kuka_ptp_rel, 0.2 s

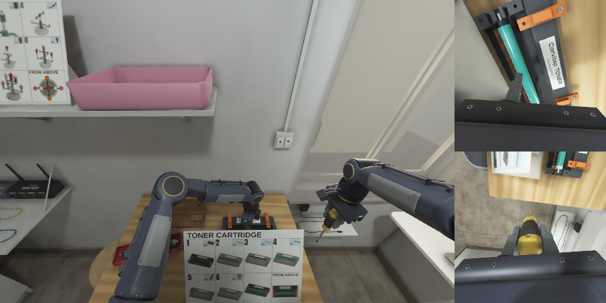R joints 37 5 24 106 -24 66 -107, 373 -360 303, 0 0 -100, 98 22 0, 32. L joints -11 76 39 75 -63 67 -43, 481 -103 96, 0 0 -100, 92 -40 0, 26. Torso joints 592. Base. Camera 61 -2 822, 81 0 -59, 0 -100 0

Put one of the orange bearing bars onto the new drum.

R: PTP_REL {A1 0.03, A2 0.07, A3 -0.03, A4 0.15, A5 -0.06, A6 -0.22, A7 0.04}
R: GRIP(0.0)
L: PTP_REL {A1 -2.45, A2 5.18, A3 3.51, A4 -8.98, A5 -2.10, A6 4.56, A7 -19.84}
SET_torso({t1 1.2})
